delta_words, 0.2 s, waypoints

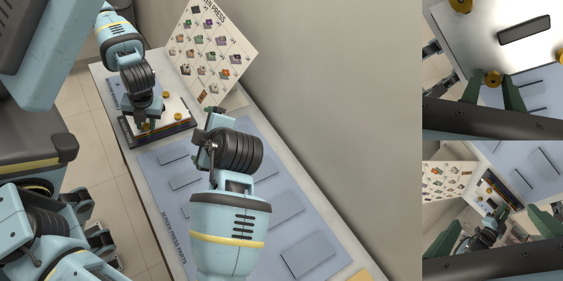R 36 531 364, -22 73 65, -20 62 -76, 110. L -134 709 507, 1 100 0, 100 -1 -8, 32. Base. Camera 1631, 9 83 55, 99 -10 0

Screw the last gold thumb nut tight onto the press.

R right 0 L tipaway 0 close 6 B500500500
